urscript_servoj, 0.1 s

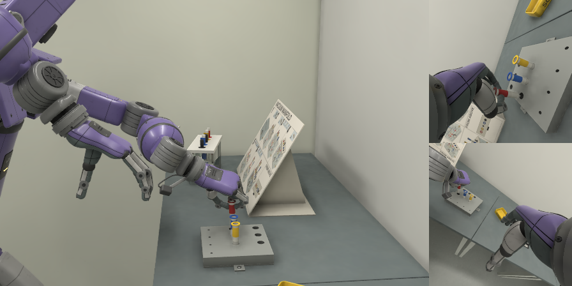R joints 37 147 -29 143 71 -12 68, 362 -323 240, 0 0 -100, 100 0 0, 96, tips 15 -12 123, 21 106 124, 4 106 125, -13 107 122. L joints 95 8 -88 84 12 -80 49, 610 -44 79, 36 40 -84, -88 43 -17, 3, tips 18 -32 107, 18 -58 109, 6 -43 69, -10 -40 61. Torso joints 418. Base. Camera 504 -1114 537, 5 96 -26, 100 -6 -2
servoj([0.6411, 2.5631, -0.5090, 2.5028, 1.2351, -0.2120, 1.1851]) # right
rq_move(0) # right
set_thumb([0.015, -0.012, 0.123]) # right
set_index([0.021, 0.106, 0.124]) # right
set_middle([0.004, 0.106, 0.125]) # right
set_ring([-0.013, 0.107, 0.122]) # right
servoj([1.6504, 0.1395, -1.5371, 1.4663, 0.2126, -1.4014, 0.8553]) # left
rq_move(247) # left
set_thumb([0.018, -0.032, 0.107]) # left
set_index([0.018, -0.058, 0.109]) # left
set_middle([0.006, -0.043, 0.069]) # left
set_ring([-0.010, -0.040, 0.061]) # left
set_torso([0.418])
set_base([0.000, 0.000, 0.0000])

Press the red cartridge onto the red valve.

servoj([0.6422, 2.5655, -0.5064, 2.5047, 1.2368, -0.2130, 1.1863]) # right
servoj([1.7031, 0.2503, -1.5255, 1.6096, 0.2638, -1.4135, 0.8187]) # left
rq_move(254) # left
set_thumb([0.018, -0.034, 0.105]) # left
set_index([0.018, -0.054, 0.107]) # left
set_middle([0.006, -0.043, 0.067]) # left
set_ring([-0.010, -0.041, 0.060]) # left
